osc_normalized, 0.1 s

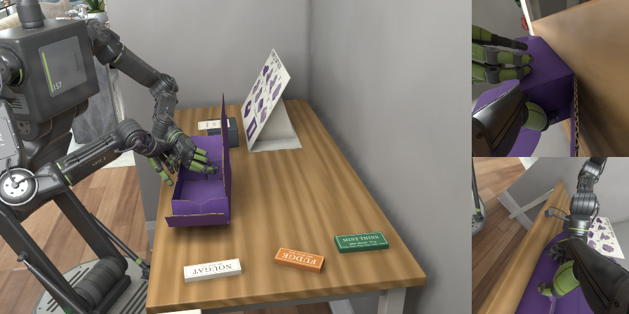R 418 -15 66, 39 13 -91, -32 95 0, 59, tips 15 10 125, 24 84 125, 6 84 125, -10 40 66, -21 39 60. L 507 88 47, 84 28 -46, -31 95 0, 0, tips 16 -37 124, 23 -48 125, 7 -48 126, -10 -43 56, -22 -42 51. Base. Camera 1048 -1016 701, -34 82 -45, 93 36 -6

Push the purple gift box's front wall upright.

[0.000, 0.000, 0.000, 0.000, 0.000, 0.000, -0.28, 0.000, 0.000, 0.000, 0.000, 0.000, 0.000, 0.000, 0.000, 0.000, 0.000, 0.000, 0.000, 0.000, 0.000, 0.000, 0.004, -0.001, 0.005, 0.016, -0.025, 0.001, 1.00, 0.000, 0.000, 0.000, 0.000, 0.000, 0.000, 0.000, 0.000, 0.000, 0.000, 0.000, 0.000, 0.000, 0.000, 0.000, 0.000, 0.000, 0.000]
